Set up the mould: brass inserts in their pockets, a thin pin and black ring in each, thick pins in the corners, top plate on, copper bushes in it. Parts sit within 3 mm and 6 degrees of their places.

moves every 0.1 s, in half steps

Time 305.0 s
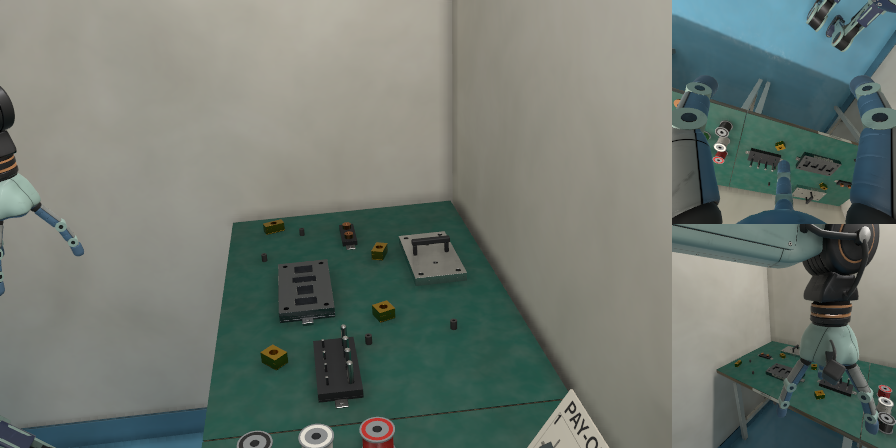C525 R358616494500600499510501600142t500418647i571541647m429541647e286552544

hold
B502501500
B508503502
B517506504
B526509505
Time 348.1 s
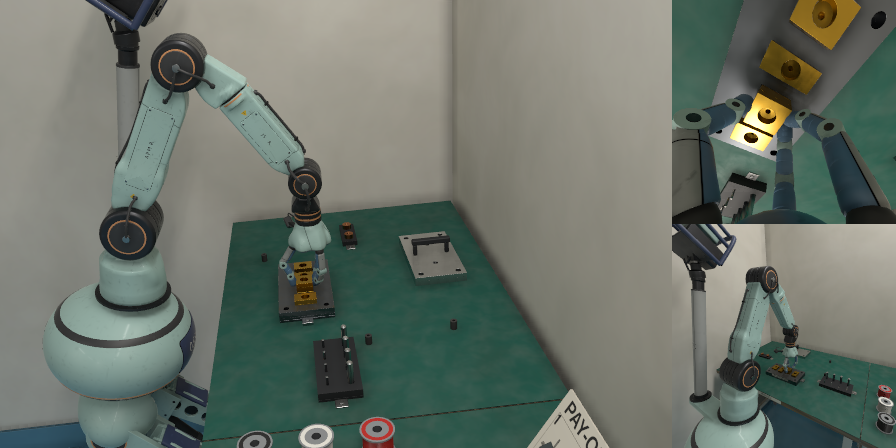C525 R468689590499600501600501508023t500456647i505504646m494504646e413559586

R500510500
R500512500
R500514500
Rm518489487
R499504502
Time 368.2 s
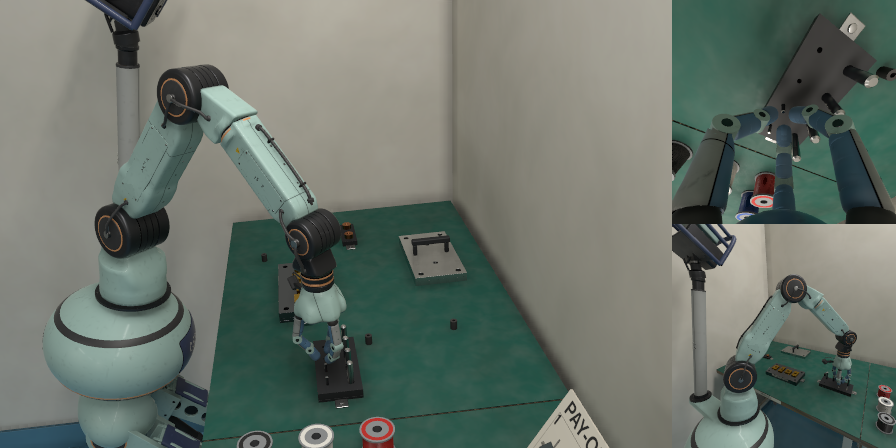C525 R475686514500600500600500508015t500484647i513507646m487507647e423569558

R501530498
R499526502
R500516500
hold
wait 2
Rt500506500i496498500m505497500
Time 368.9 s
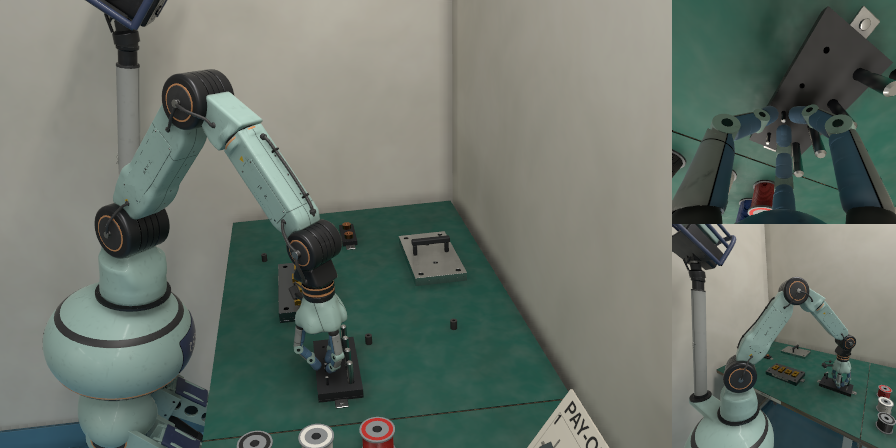C525 R475691514500600500600500508015t500484647i513507646m487507647e426571557

R500502500
Rt500506500i496498500m505497500
R500502500t500506500i496497500m505497500
Rt500506500i496497500m505497500
Rt500502499i499499499m502499499
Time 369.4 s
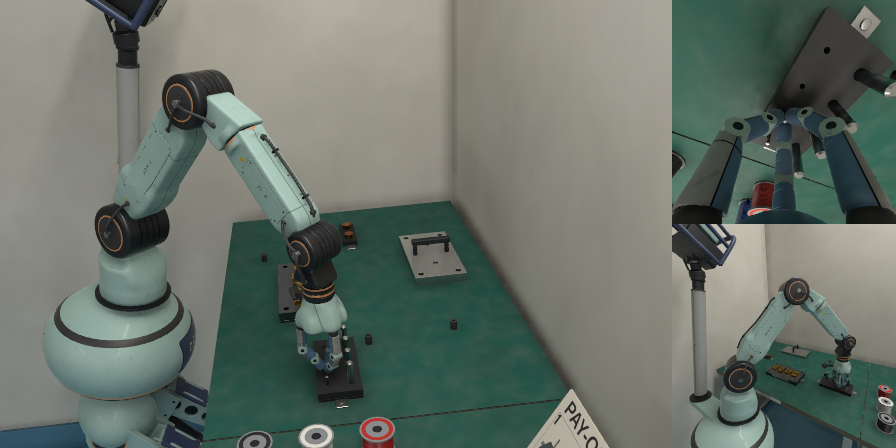C525 R475691514500600500600500508002t500492648i509505647m493504648e426571557

Rt500505496i493496495m507496495
R500500500t500509494i488493492m512493491
R500490500t500511493i486492491m514492490
R500478500
R499470502t500510495m513493492
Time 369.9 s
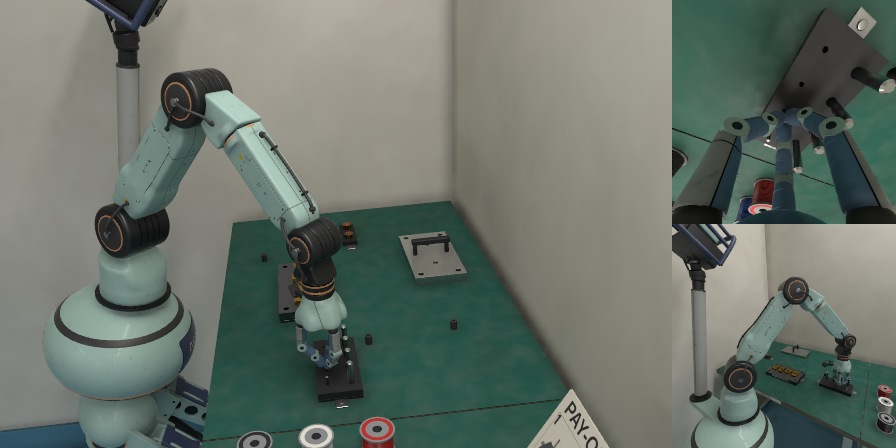C525 R475689514500600499600500508000t500493646i508505646m494503646e425570557

R499468508
R494466530i486492491
R491468555
R487474579
R482480596
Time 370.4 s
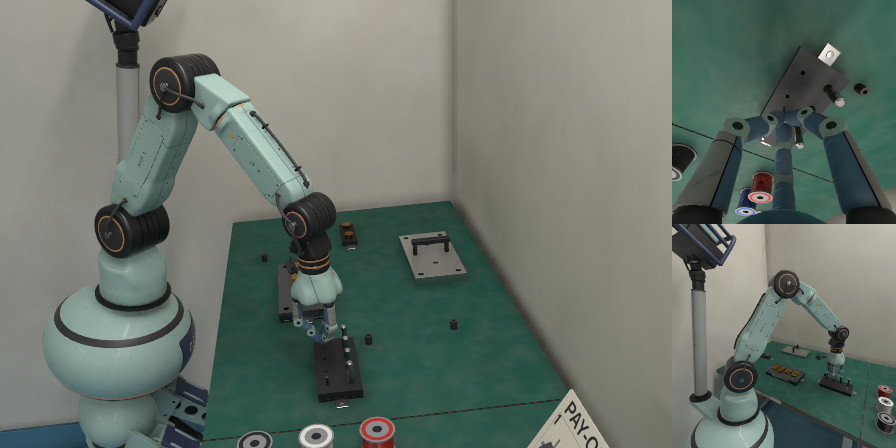C525 R473681525501600499600500508000t500493646i508505646m494503646e418563565

R479486604502500501500
R482490603
R481492605
R481490606
R481490605
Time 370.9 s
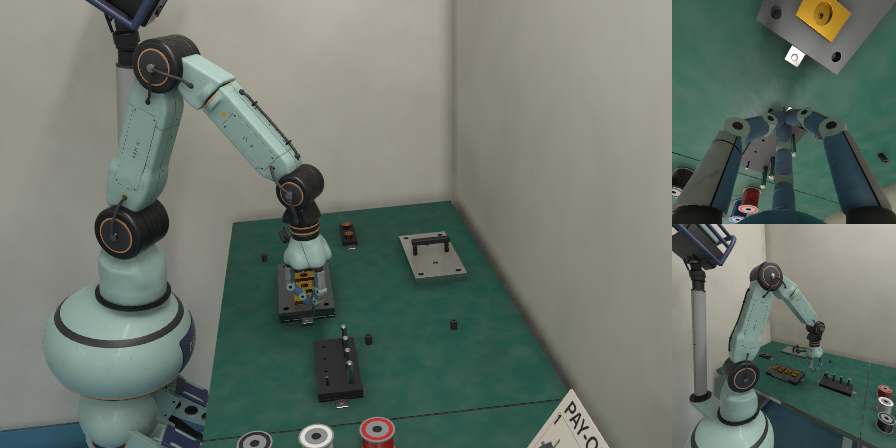C525 R469678550501600499600500508000t500493646i508505646m494503646e408557578

R481492605
R481492605
R482492603
R483496595m513494492
R487500581
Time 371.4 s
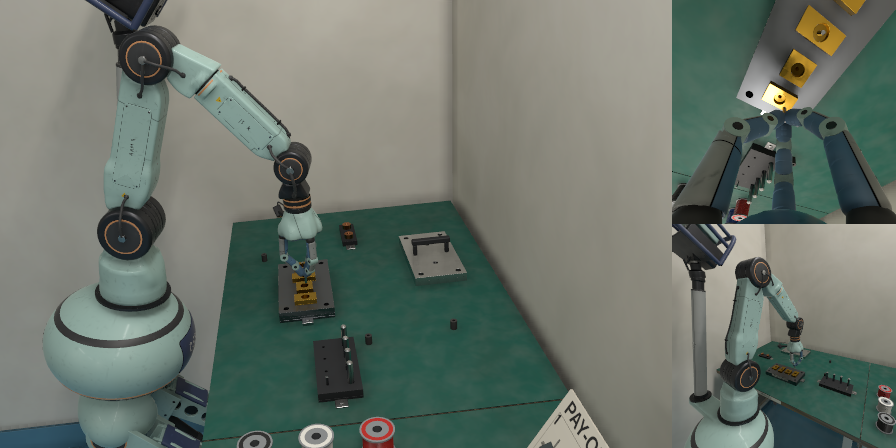C525 R464675581501600499600499508000t500493646i508505646m494503646e400554584

R491508559
R496512537
R498510516
hold
hold
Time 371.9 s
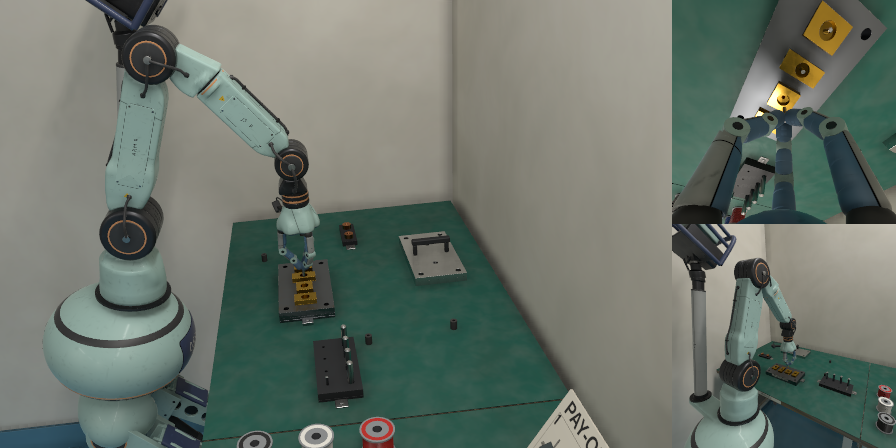C525 R463677590501600500600499508000t500493646i508505646m494503646e400554585

hold
R500512500502500501500
R501524498
R501530498501500503500
R499530497
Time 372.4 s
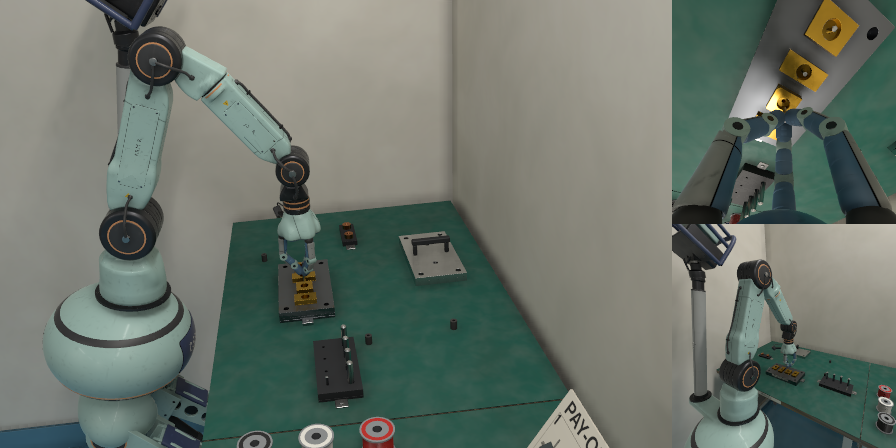C525 R463682590499600501600500508000t500493646i508505646m494503646e404555585

R498524499502500501500
R500516500
R500510500
R500510500
R500512500
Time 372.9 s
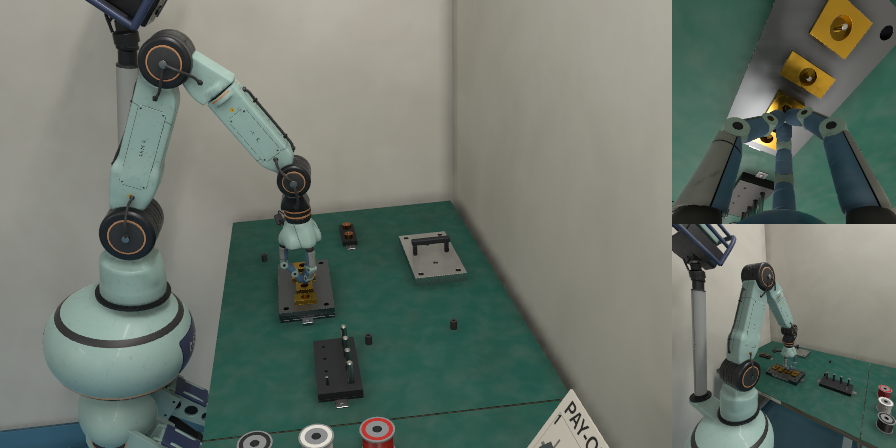C525 R462686589499600502600501508000t500493646i508505646m494503646e408556585

R500512500
R500508500
hold
Rm513495492
hold
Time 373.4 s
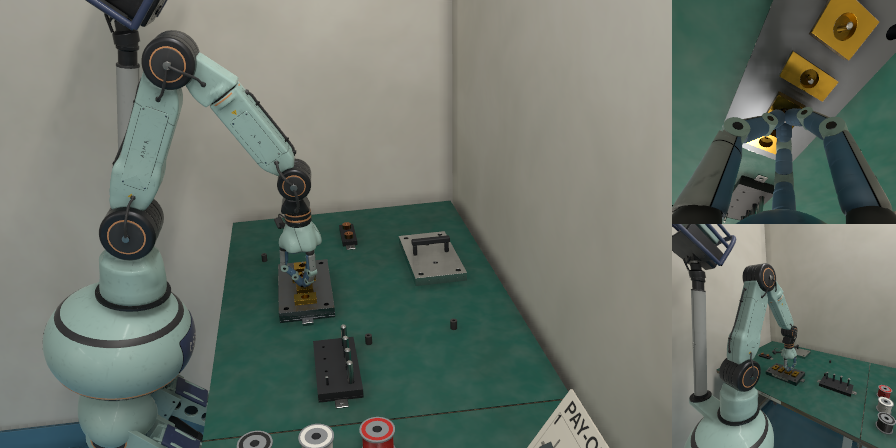C525 R462688589499600502600501508000t500493646i508505646m494504646e409557585

Rt500507496i489494493m510496494
Rt500502499i496498498m503498498
R500498500t500499500i501500500m499500500
Rt500497500i503501500m497501500
R500498500t500495500i504502500m496502500
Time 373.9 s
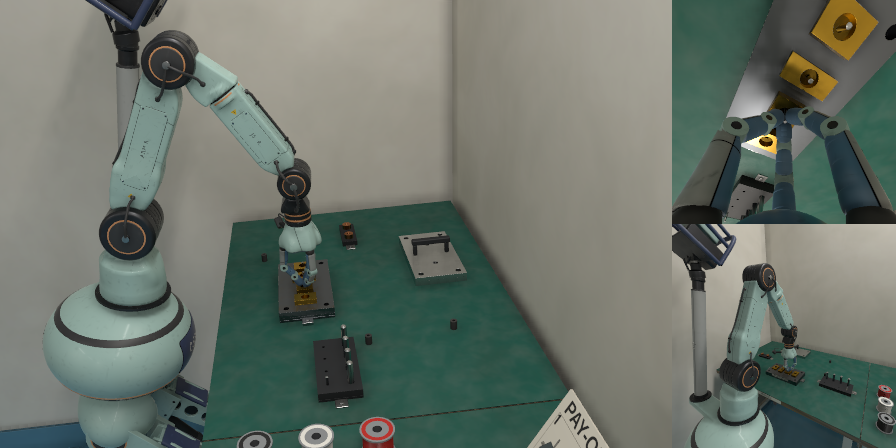C525 R462688589499600502600501508003t500491647i510506647m492504647e409557585

R500490500t500493500i506503500m494504500
R501482498i503502500m495503500
R503474486t500497500
R506470468500498500500
R510476444
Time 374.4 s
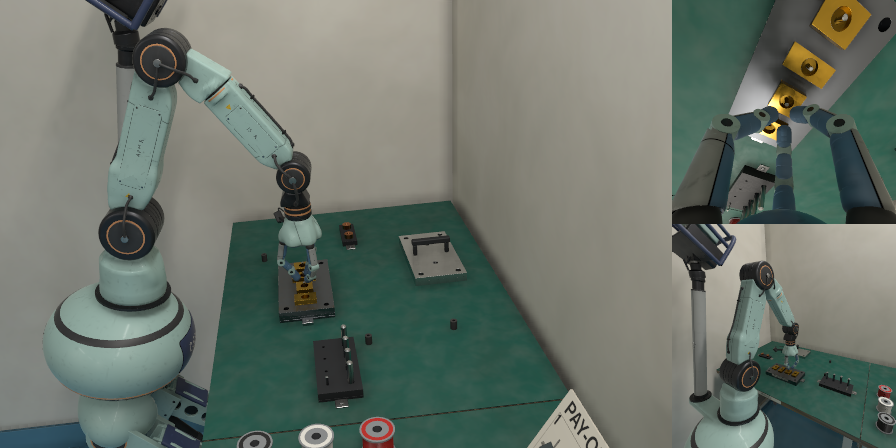C525 R463682586499600502600501509015t500484647i514508646m487508646e405555584

R513484421498498499500
R516494407498496499500
R517500399
R518504397498498499500
R517504399498496499500
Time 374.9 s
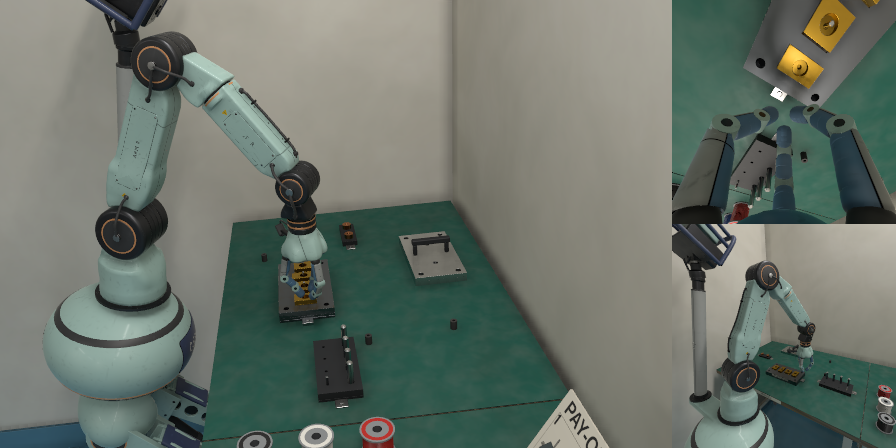C525 R467680561500600502599500511016t500484647i514508646m486508646e408557579

R517504399
R517504399498498499500
R517504399498496499500
R519504400
R516504401496498500500
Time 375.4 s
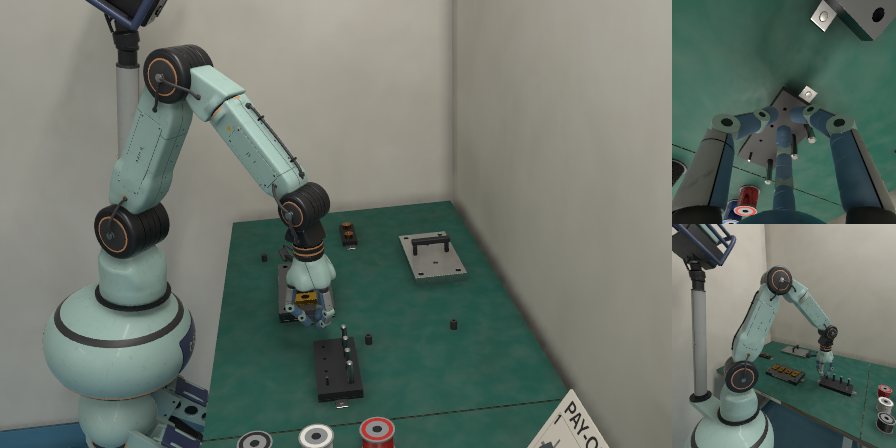C525 R471681534500600502599500514016t500484647i514508646m486508646e416562569

R516504401496498498500
R516506401498496499500
R516508407498496499500
R515512422
R511518440498498499500
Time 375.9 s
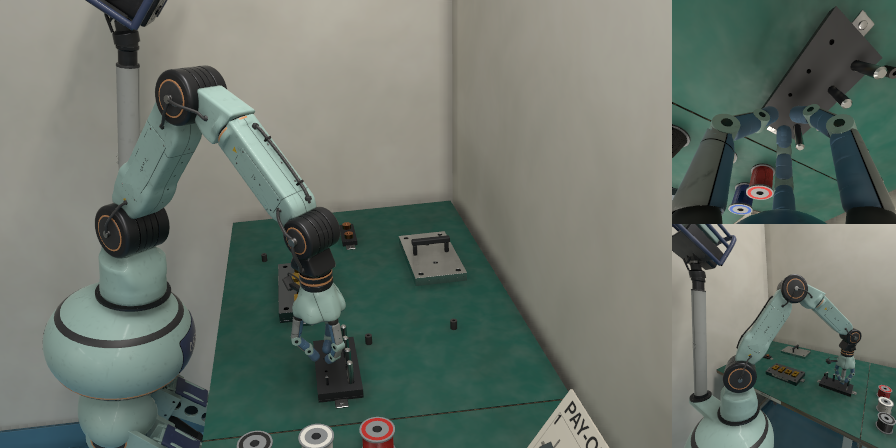C525 R475683508500600501599500517016t500484647i514508646m486508646e423569556

R505524465
R503530488
R501528498
R500524500498500499500
R499514502
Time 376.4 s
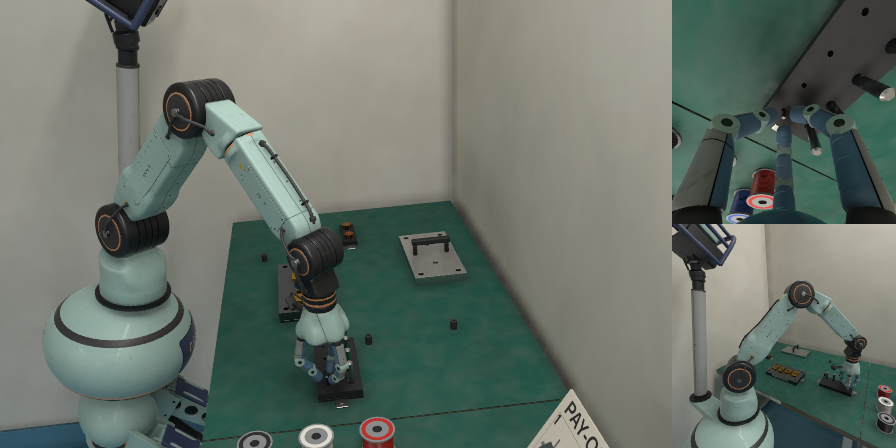C525 R476690504500600500598500518016t500484647i514508646m486508646e427574551

hold
hold
R500500500
Rt500505500i496498500m504498500
R500502500
Rt500505500i496498500m504498500
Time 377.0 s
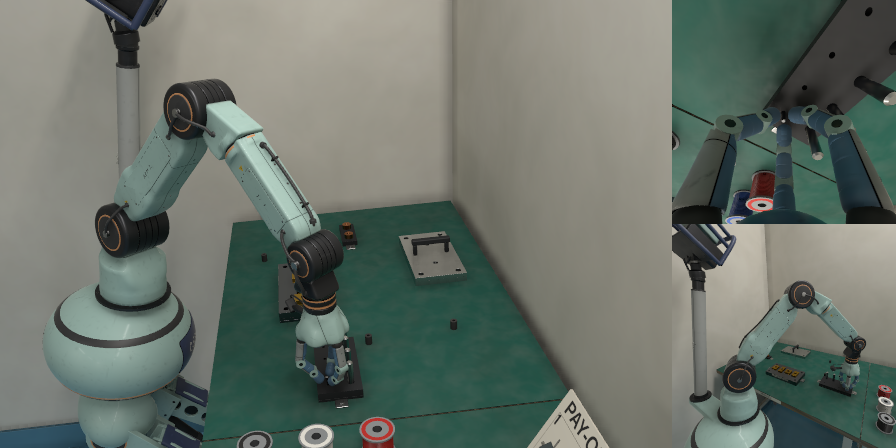C525 R476691504500600500598500518010t500488647i512507647m489507647e427574551

R500502500t500505500i496498500m504497500
Rt500505500i496498500m504497500
Rt500505500i496497500m504497500
Rt500501499i499499499m502499499
Rt500505497i494496496m507496496
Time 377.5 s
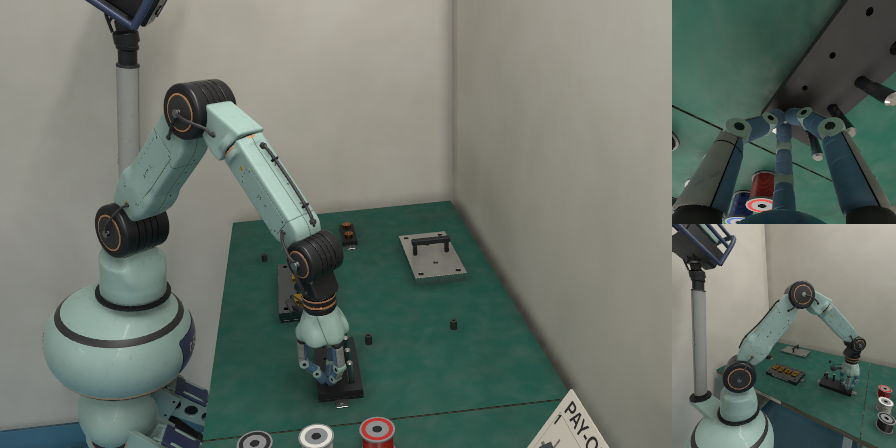C525 R476691504500600500598500518002t500492647i509505647m492505648e427574551

R500500500t500509494i488493492m512493492
R500490500t500511494i486492491m514492491
R500480500
R499472502i487493492
R499468508
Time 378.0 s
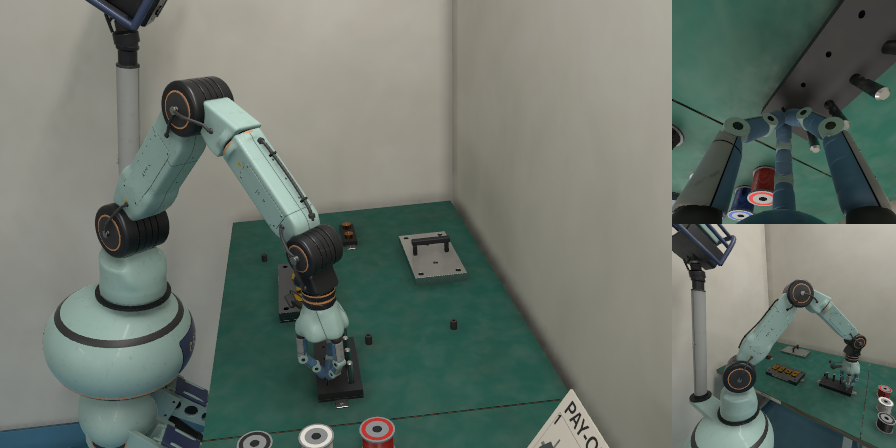C525 R476687504500600500598500518000t500493646i508504646m493504646e426572552

R496466526
R491468548
R487472575
R484478593
R481486600
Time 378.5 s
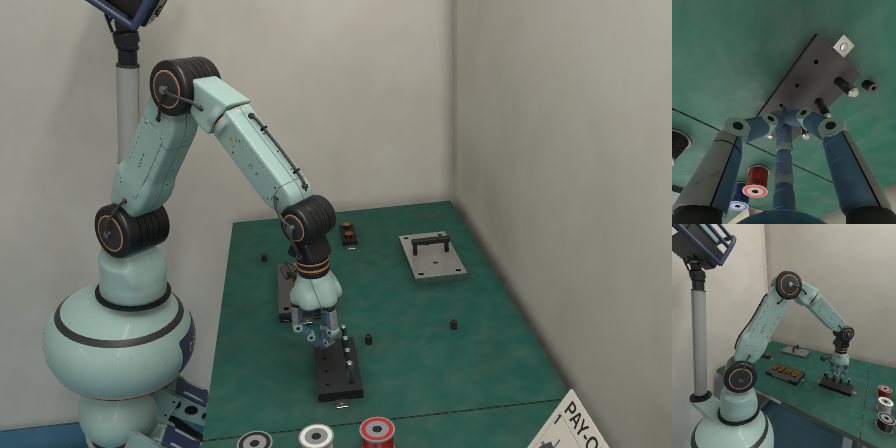C525 R473680519501600499598499518000t500493646i508504646m493504646e419564563

R480490602
R482490603
R483490601
R481492600
R480492602
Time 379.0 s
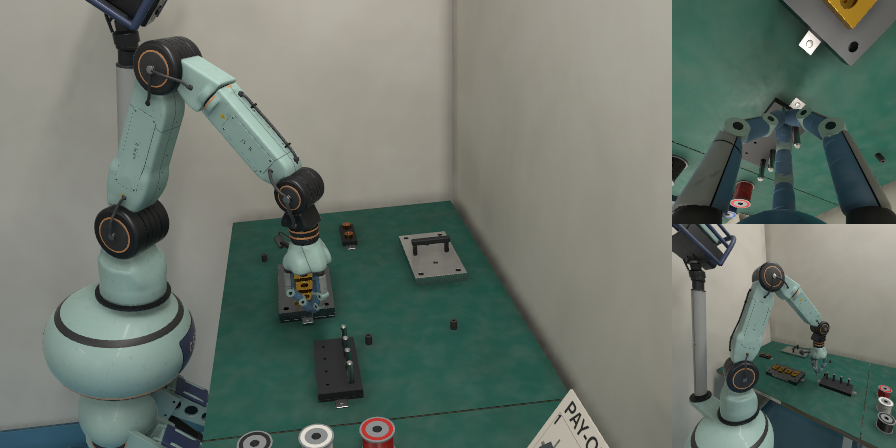C525 R468677547501600499598499518000t500493646i508504646m493504646e409557576

R481492605
R484492599
R485496591
R485500578
R491508555
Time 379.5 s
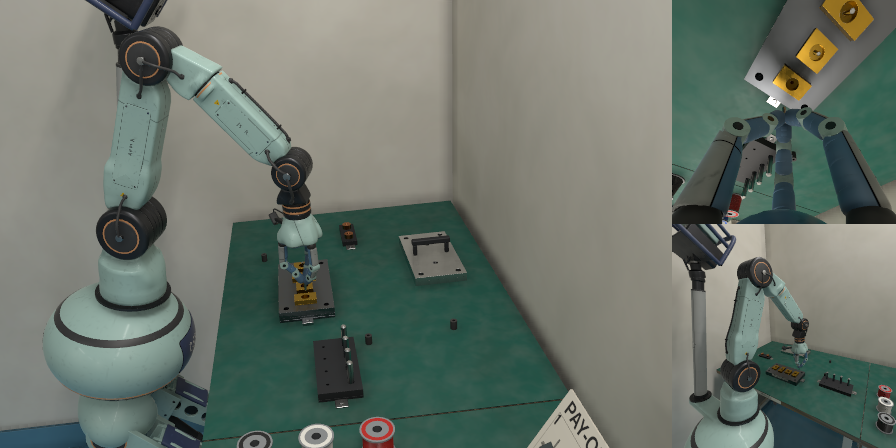C525 R464676573501600499598499518000t500493646i508504646m493504646e401554583

R495512533
R498510514
hold
hold
hold
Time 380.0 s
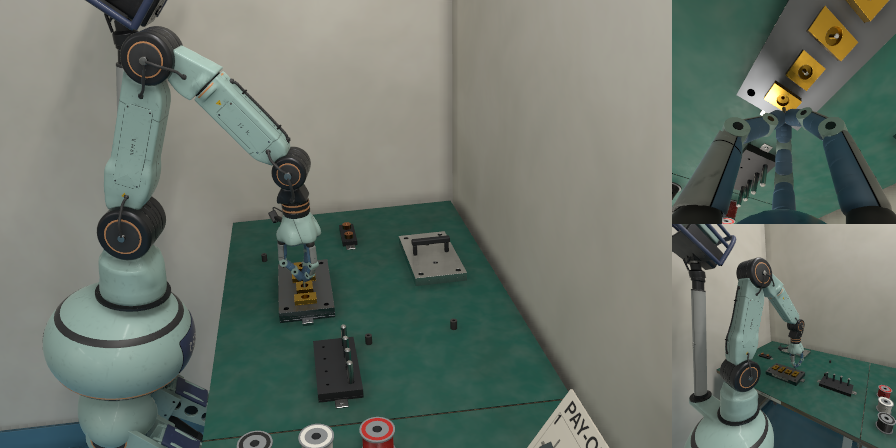C525 R464677577501600500598499518000t500493646i508504646m493504646e401554583

R501512498
R499524497
R499530497
R499530497
R500524500501500498500
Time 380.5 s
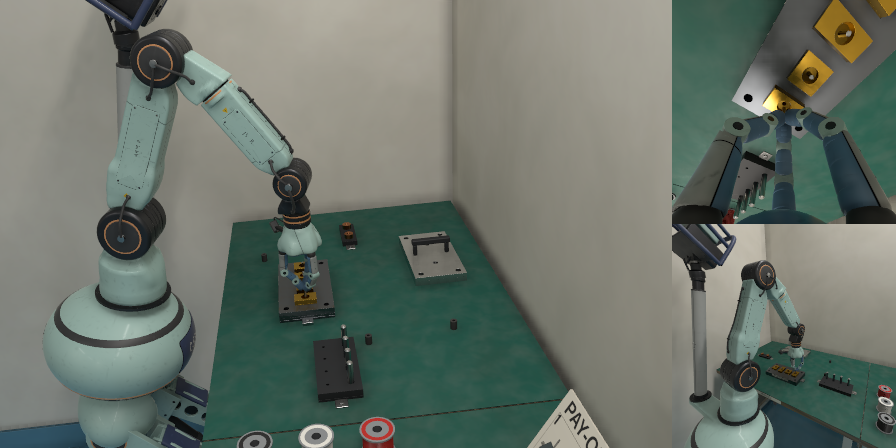C525 R463684577501600500598499518000t500493646i508504646m493504646e406556583

R500516500
R500510500
R500508500
R500512500
R500514500
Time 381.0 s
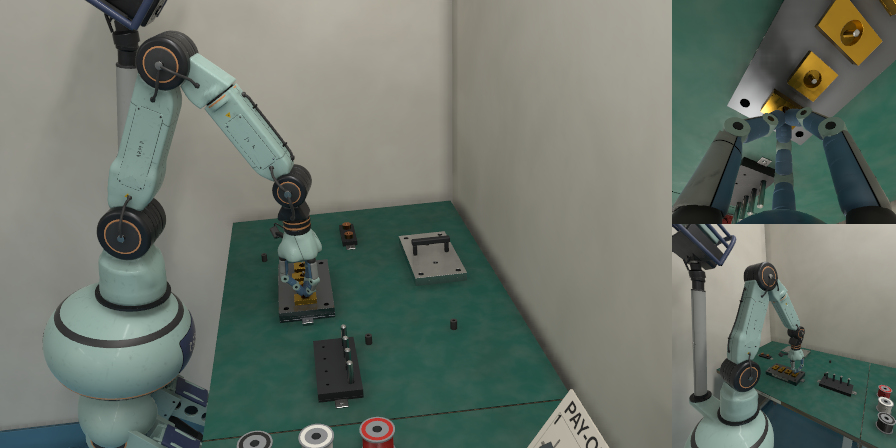C525 R463687577501600501598498518000t500493646i508504646m493504646e408557583

hold
R500502500
hold
hold
Rt500504498i493497496m507497496
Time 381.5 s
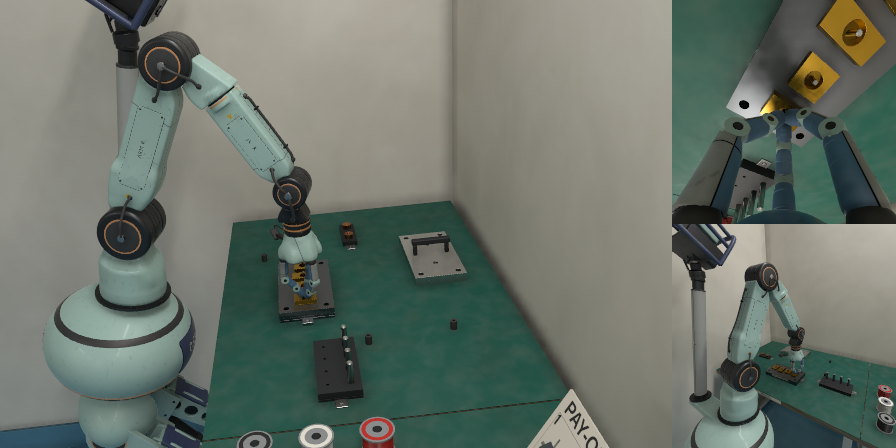C525 R463688577501600501598499518000t500493646i508504646m493504646e409557583

R500498500t500499500i499500500m501500500
Rt500498500i502501500m498501500
R500498500t500496500i504502500m496502500
R500490500t500490500i509505500m491505500
R500480504t500490500m492505500
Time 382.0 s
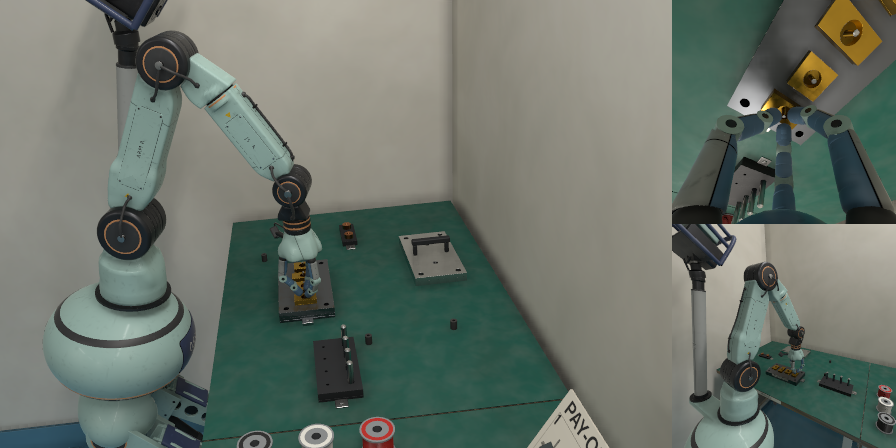C525 R463687577501600501598498518010t500488646i512507646m489506647e408557583

R498472521i505503500
R498468542
R495478571499500502500
R493488592
R492498605
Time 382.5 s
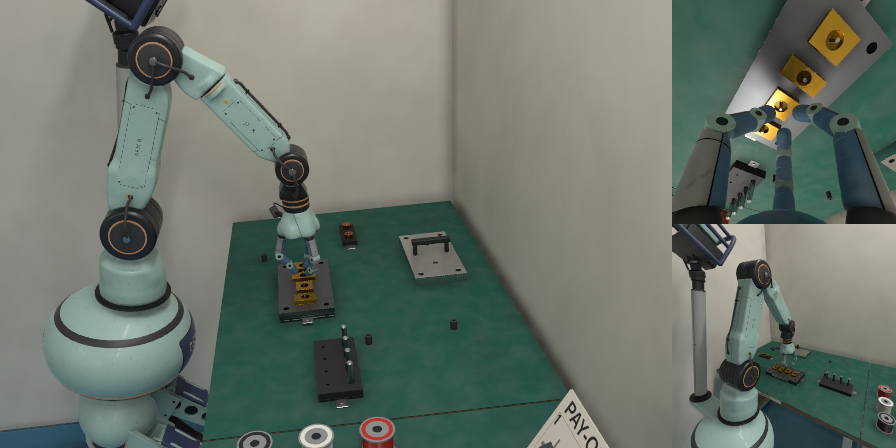C525 R462680594501600500598499518023t500481646i517510646m483510647e403555585

R490502610
R491506608
R491506608
R492504609
R492504611502500501500
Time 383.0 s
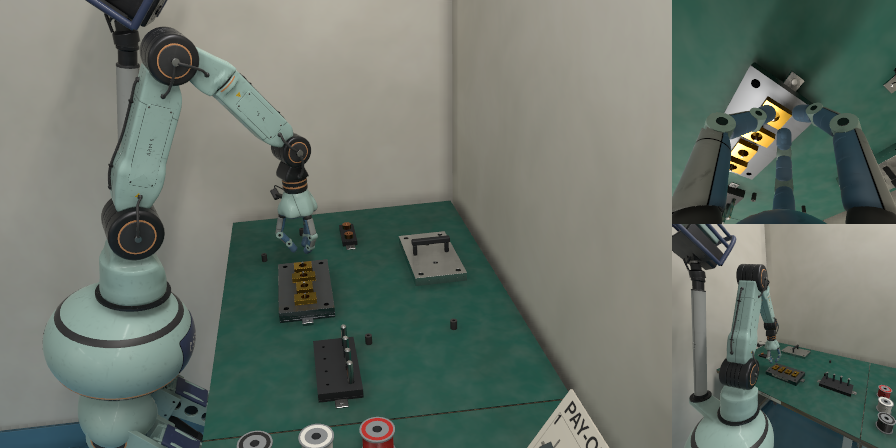C525 R460681624501600500598499518023t500481646i517510646m483510647e407556592

R492506611
R492506611502500501500
R492506611
R492506611
R490506610
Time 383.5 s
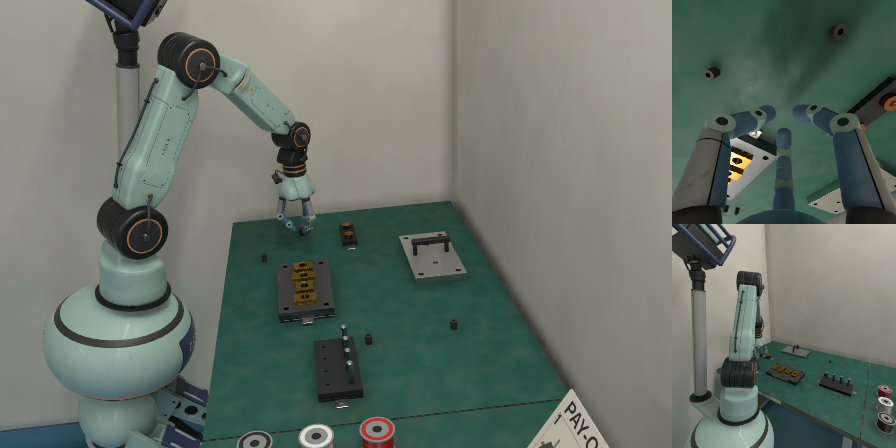C525 R458683654501600500598499518023t500481646i517510646m483510647e413562605

R491506607
R492510600
R495512587
R495516561
R498518536500500500500
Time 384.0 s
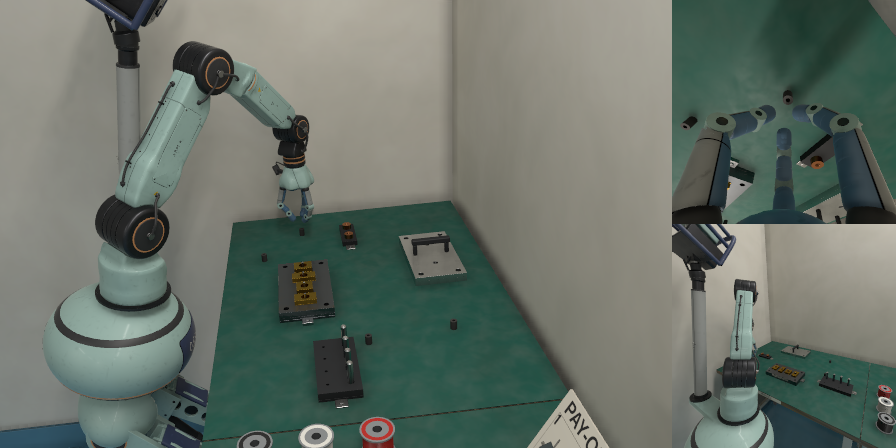C525 R457686676500600500598500518023t500481646i517510646m483510647e417569619

R500510515
hold
R500500500
hold
R500502500
R500510500
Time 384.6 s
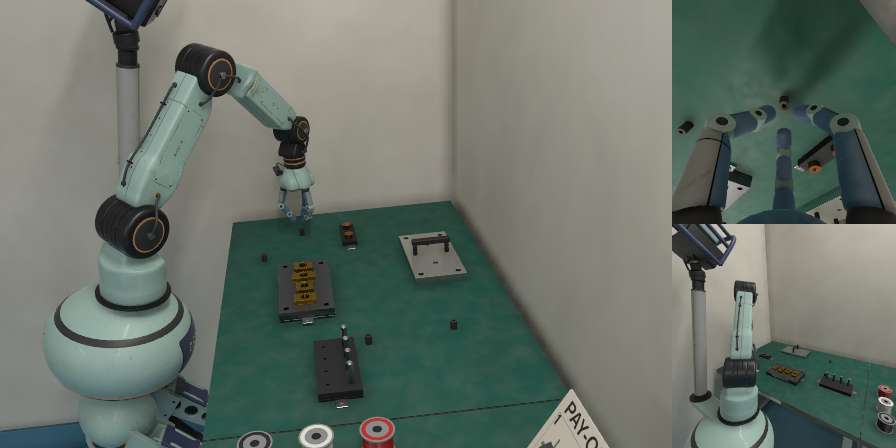C525 R457687677501600500598500517023t500481646i517510646m483510647e418570621

R500520500
R500530500
R500534500
R500530500
R500520500
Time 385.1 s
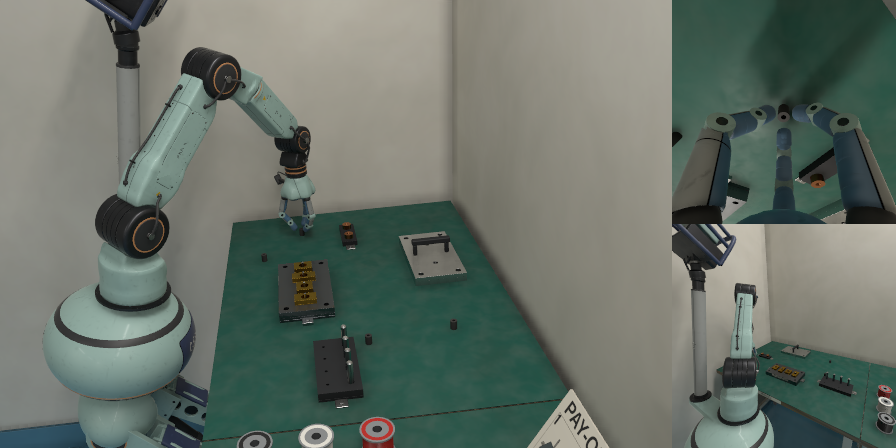C525 R457694677500600500598500518023t500481646i517510646m483510647e420573624

R500510500
hold
hold
R500500500t500504500i496498500m505497500
R500502500
Rt500504500i496498500
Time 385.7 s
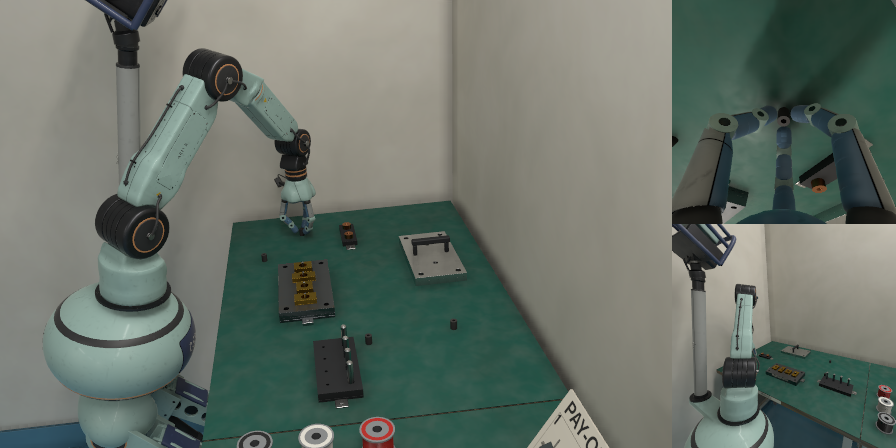C525 R457695677501600500598500518019t500483646i515509646m485509647e421574624

Rt500504500i496498500m505497500
Rt500504500i496498500m505497500
Rt500502500i496498500m505497500
Rt500502499i497498498m504498497
R500498500t500505497i493496496m508496495
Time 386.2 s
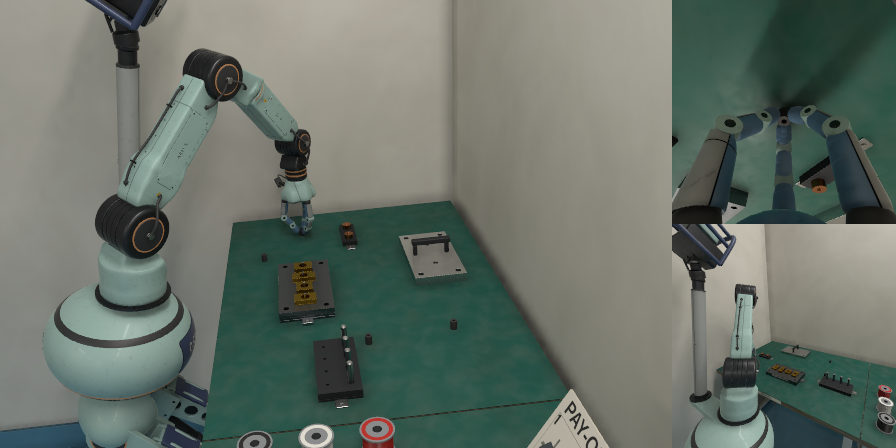C525 R457696677501600500598500518011t500486647i512507647m489506648e421574624

R501488498t500509495i489494493m511494492
R500474494
R502460475
R502454451m510494494
R505460424
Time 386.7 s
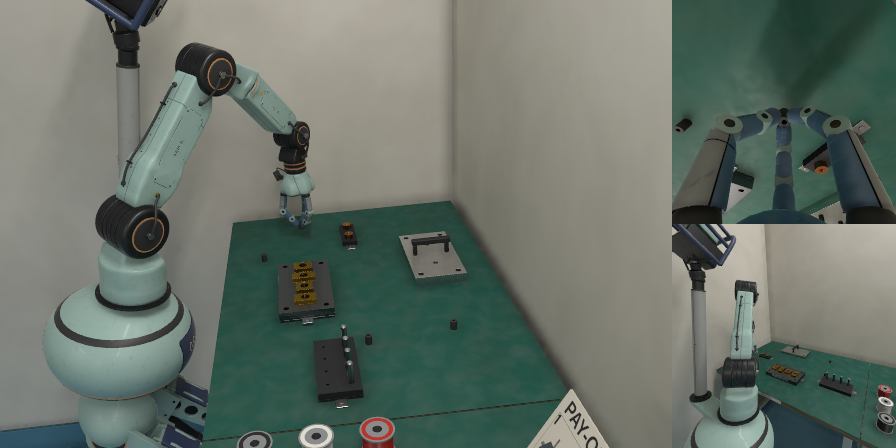C525 R457688672501600500598499518009t500487646i511506646m490506646e418569618

R507470408
R508478400499500502500
R507484397
R508486395
R507486397
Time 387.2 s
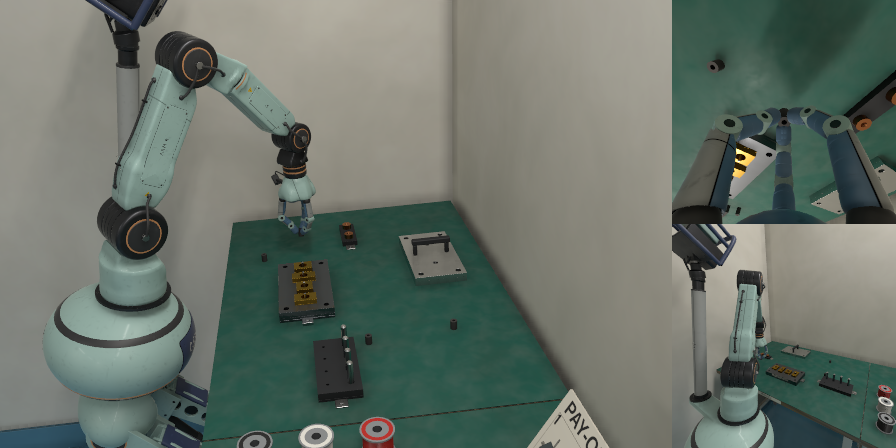C525 R459682645500600500598500518009t500487646i511506646m490506646e412560602

R507486397500500500500
R508488400
R507492408
R506496421
R505504444
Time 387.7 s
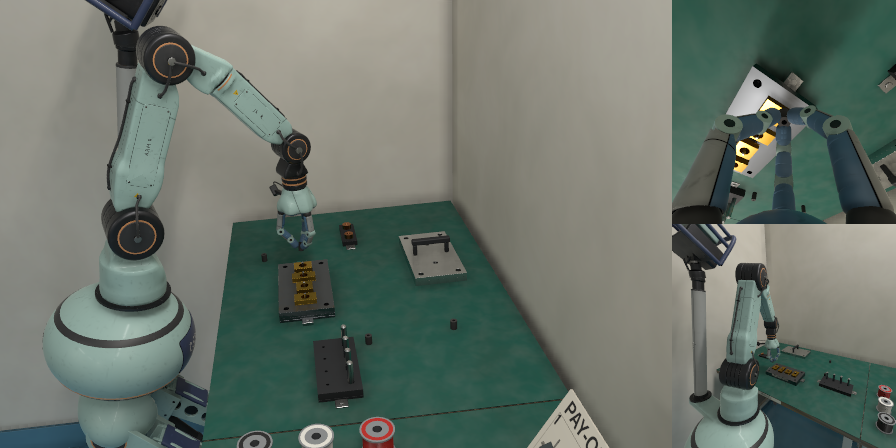C525 R460679619500600501598499518009t500487646i511506646m490506646e405556591

R503510467
R502508484
R502504496
hold
hold
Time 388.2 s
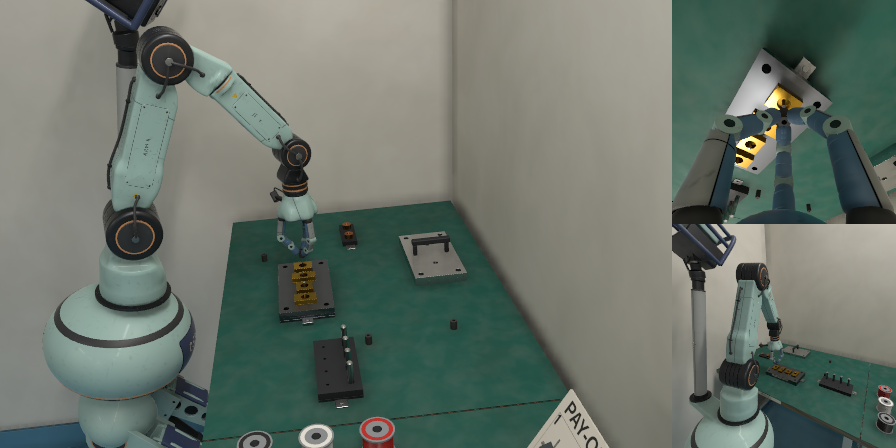C525 R461681615500600500598500518009t500487646i511506646m490506646e405556590

R500510500
R498518499499500497500i490494494m510495495
R498518499
R499512502
R500512500
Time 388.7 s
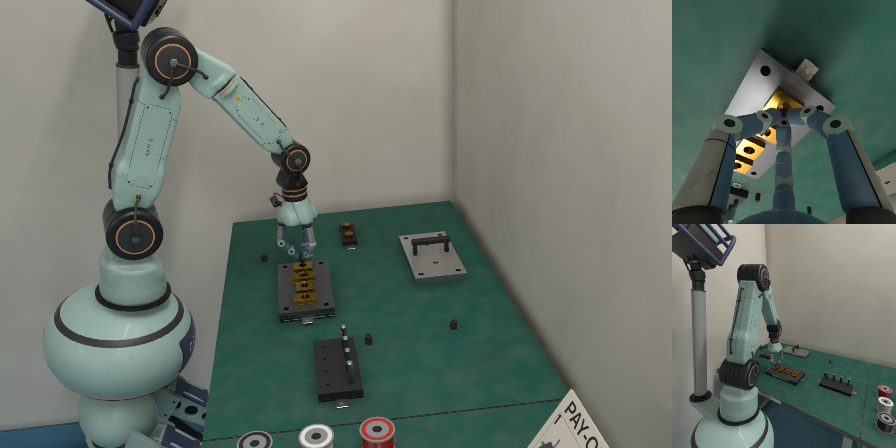C525 R461684615501600500598499518009t500487646i511506646m489506646e407557591

R500514500
R500516500
R500518500
R500512500
R500504500
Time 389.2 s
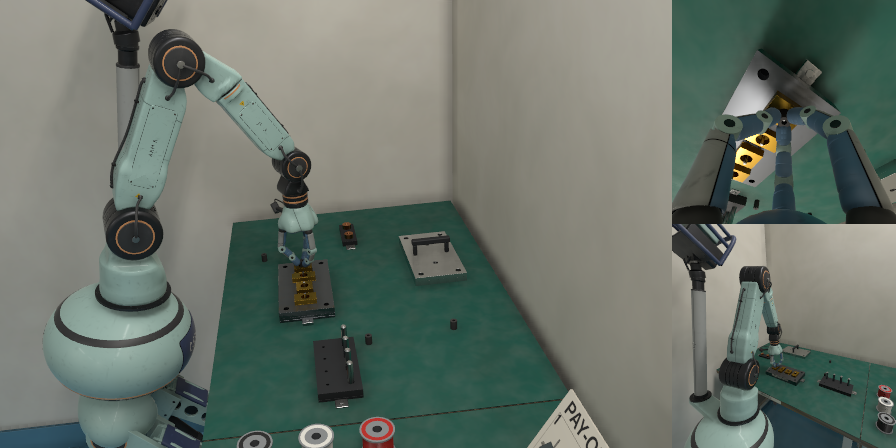C525 R461688615501600500598499518009t500487646i511506646m489506646e410558592

hold
hold
Rt500504498i495497497m506498497
R500498500t500501500i499500500m501500500
Rt500498500i502501500m498501500
R500498500t500496500i503502500m496502500
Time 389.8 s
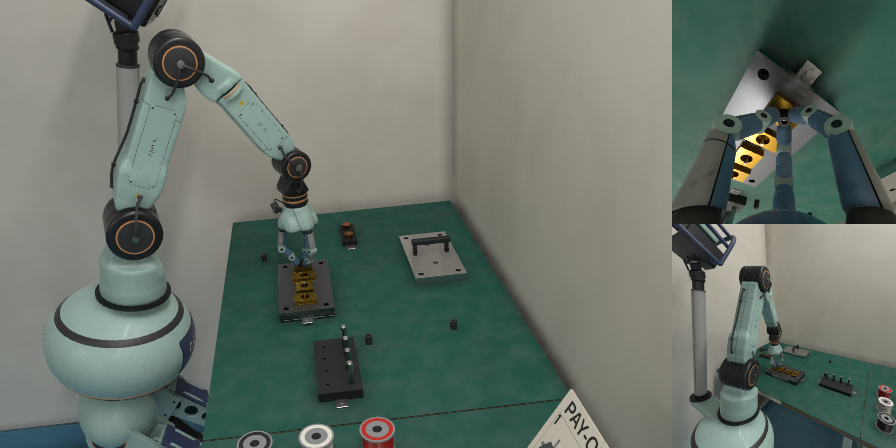C525 R461688615501600500598499518013t500486646i513507646m488507647e410558592

R500490500t500496500i503502500
R498480504t500497500m496502500
R486476514t500498500i502501500
R472478527m498501500
R451486545t500499500
